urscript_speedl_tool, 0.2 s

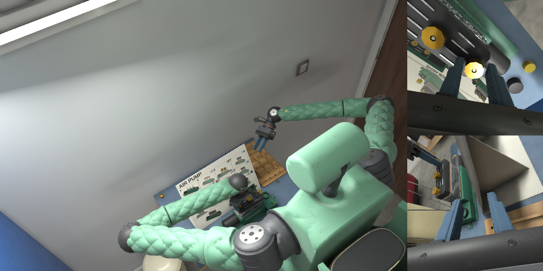R 142 1434 1086, -52 50 -69, -48 50 72, 35. L 22 1484 781, 0 100 0, -47 0 -88, 32. Base. Camera 1636, -8 76 64, 99 10 0

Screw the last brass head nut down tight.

speedl(in_tool([-0.001, 0.001, -0.001, 0.00, 0.00, 0.00]), a=5) # right
rq_move(173) # right
speedl(in_tool([-0.001, -0.002, 0.001, 0.00, 0.00, 0.00]), a=5) # left
rq_move(250) # left
set_base([0.000, 0.000, 0.00])
